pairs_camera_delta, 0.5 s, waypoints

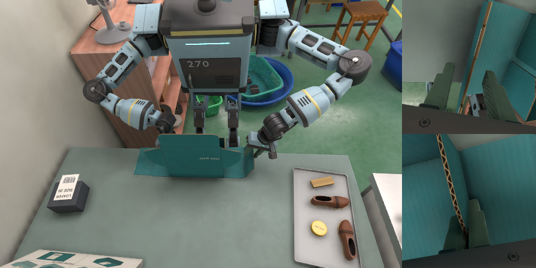R -133 126 1086, 6 83 55, -99 0 12, 3. L 216 86 1012, -27 57 78, -96 -21 -17, 36. Base. Camera 1280, -9 -61 -79

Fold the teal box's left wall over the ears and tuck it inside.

R: position x=+0 y=+4 z=+7 rotation rx=+0.0 ry=+0.1 rz=-0.1 grip=-2 | L: position x=+0 y=+2 z=+3 rotation rx=-0.1 ry=-0.1 rz=+0.0 grip=-34 | base forward=+0 left=+0 turn_left=+0.0
